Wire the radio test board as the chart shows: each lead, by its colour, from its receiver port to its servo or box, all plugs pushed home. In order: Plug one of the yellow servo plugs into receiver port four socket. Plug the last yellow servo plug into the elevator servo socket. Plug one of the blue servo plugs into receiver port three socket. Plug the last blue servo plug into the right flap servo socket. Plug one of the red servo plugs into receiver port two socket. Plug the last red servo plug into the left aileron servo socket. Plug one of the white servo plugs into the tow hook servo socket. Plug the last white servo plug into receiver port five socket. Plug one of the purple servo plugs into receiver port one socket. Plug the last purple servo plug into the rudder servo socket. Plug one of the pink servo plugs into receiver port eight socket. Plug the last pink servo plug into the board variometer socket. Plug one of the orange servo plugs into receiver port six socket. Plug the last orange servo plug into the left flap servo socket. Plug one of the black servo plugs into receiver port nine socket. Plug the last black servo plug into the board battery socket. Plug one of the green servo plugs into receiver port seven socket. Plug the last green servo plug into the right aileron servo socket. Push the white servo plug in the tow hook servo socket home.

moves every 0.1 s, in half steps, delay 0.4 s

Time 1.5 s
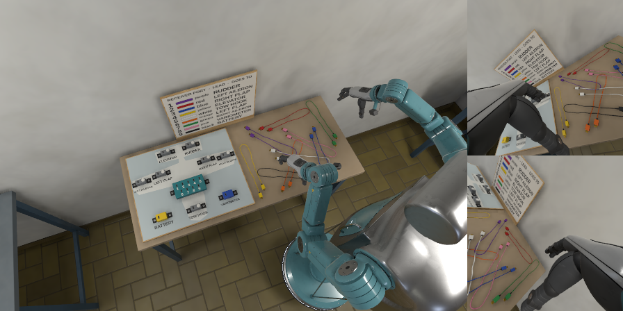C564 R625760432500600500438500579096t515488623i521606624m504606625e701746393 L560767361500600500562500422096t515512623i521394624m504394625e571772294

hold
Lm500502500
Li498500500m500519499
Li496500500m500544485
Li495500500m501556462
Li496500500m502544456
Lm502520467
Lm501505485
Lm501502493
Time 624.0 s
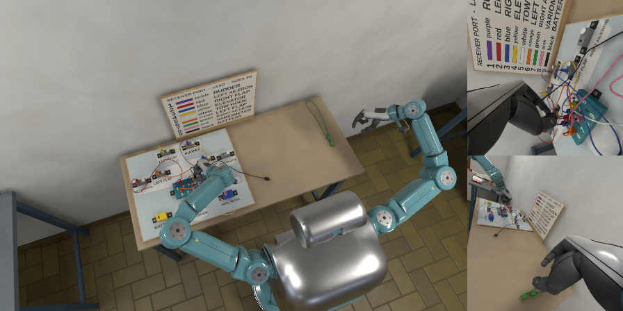C564 R638778417472595486415482550015t515526624i515568626m507544574e697768355 L460801371444581481533501406004t516467624i516441626m506455563e453744299

hold
L485514512499502497500
L474528524e491528506
L476538520e489540510
L486542510e491530506
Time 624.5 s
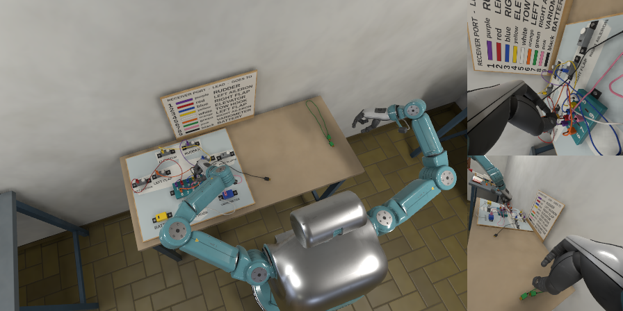C564 R638778417472595486415482550015t515526624i515568626m507544574e697768355 L460801371444581481533501405004t516467624i516440626m506456565e453744299

L495540504
L500534500
L504524493
L506516487501500498500
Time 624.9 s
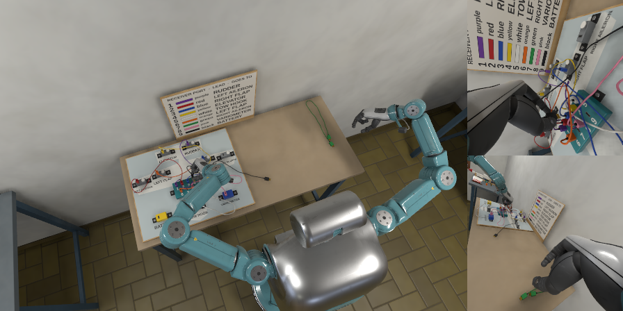C564 R637778417472595486415482550015t515526624i515568626m507544574e697768355 L455809375445582481532500405004t516467624i516440626m506456565e452750300

L506512487
L506510487t499494499i501508498
L504506493
hold
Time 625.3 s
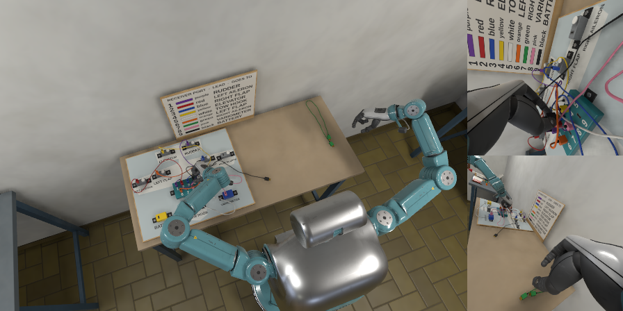C564 R638778417472595486415482550015t515526624i515568626m507544574e697768354 L456814374445582481532500405004t516467624i516440626m506456565e451752301

L500500500
hold
hold
L502508497
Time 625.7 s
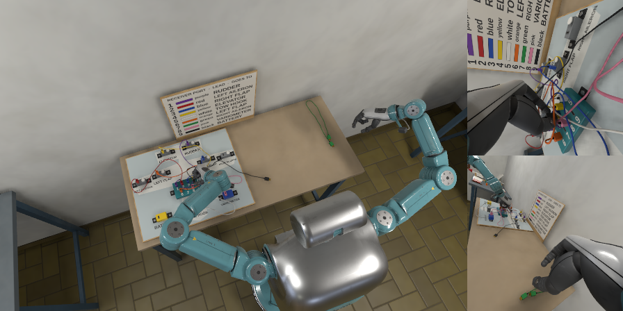C564 R638778417472595486415482550015t515526624i515568626m507544574e697768354 L457816372446582482532500405004t515467624i516441626m506456565e451753300

L504514493
L506516494
L507514497
L508512498
L507510500
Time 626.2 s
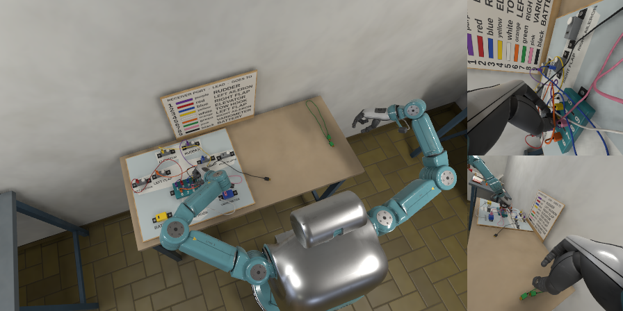C564 R638778417472595486415482550015t515526624i515568626m507544574e697768354 L457817372446582482532500405004t515468625i516441626m506456565e451754300

L509508501
L508506503
L505502503
hold
